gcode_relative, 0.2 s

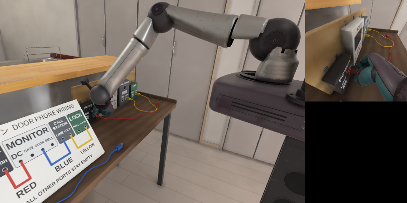R 670 187 743, 56 17 -81, 28 -96 0, 1, tips 16 36 124, 15 60 125, 6 45 63, -10 43 56, -22 42 51. Camera -34 601 1127, 60 -71 -36, -74 -67 7

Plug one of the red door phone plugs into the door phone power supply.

G91 G1 X-0.1 Y-0.2 Z0.1 A0.0 B0.0 C0.0 S0.0
M100 (thumb) -3.8 -12.5 5.2
M100 (index) -3.9 16.4 7.0
